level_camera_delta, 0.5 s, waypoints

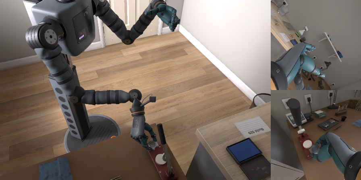R 74 823 467, 59 74 -31, -47 0 -88, 19, tips 15 23 124, 15 70 125, 6 45 63, -10 42 57, -21 41 52. L 99 403 791, -51 -14 -85, -86 -1 52, 96, tips 15 12 123, 21 -106 124, 4 -106 125, -13 -107 122, -28 -104 102. Camera 874, 0 72 69, 100 0 0

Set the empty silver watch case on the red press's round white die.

R535516445500501500484t502517496i503484496m500500500r500501499l500501499 L500500500500500500500
